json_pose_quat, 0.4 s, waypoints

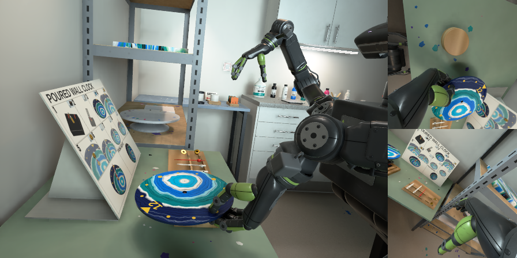R 278 -411 1151, 0 0 -100, 100 0 0, 96, tips 15 -12 123, 21 106 124, 4 106 125, -13 107 122, -28 104 102. L 498 175 942, 73 -63 -27, 16 -23 96, 0, tips 20 -61 112, 21 -72 126, 4 -70 125, -13 -72 122, -27 -76 110. Base. Camera 589 604 1181, -11 -97 -24, -99 9 9
{"right": {"position": [0.278, -0.411, 1.151], "rotation": [0.000, -0.707, -0.707, -0.001], "gripper": 0.096, "thumb": [0.015, -0.012, 0.123], "index": [0.021, 0.106, 0.124], "middle": [0.004, 0.106, 0.125], "ring": [-0.013, 0.107, 0.122], "little": [-0.028, 0.104, 0.102]}, "left": {"position": [0.498, 0.175, 0.942], "rotation": [0.539, 0.736, 0.306, 0.271], "gripper": 0.000, "thumb": [0.020, -0.061, 0.112], "index": [0.021, -0.072, 0.126], "middle": [0.004, -0.070, 0.125], "ring": [-0.013, -0.072, 0.122], "little": [-0.027, -0.076, 0.110]}, "base": [0.000, 0.000, 0.000]}

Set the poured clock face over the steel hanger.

{"left": {"position": [0.499, 0.153, 0.941], "rotation": [0.576, 0.774, 0.186, 0.185], "thumb": [0.022, -0.071, 0.105], "index": [0.021, -0.061, 0.125], "middle": [0.004, -0.064, 0.124]}}
